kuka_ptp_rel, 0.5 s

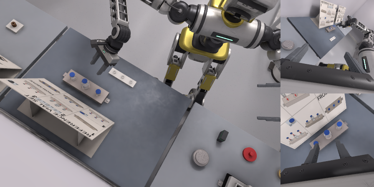R joints 57 109 -56 127 -113 72 71, 352 -509 163, 42 -39 -82, -69 -72 0, 50. L joints 58 48 -14 110 -62 88 0, 392 151 340, 8 -89 -45, -89 -26 36, 110. Torso joints 385. Base. Camera 801 -306 1088, -38 2 -92, -24 96 12

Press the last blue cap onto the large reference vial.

END
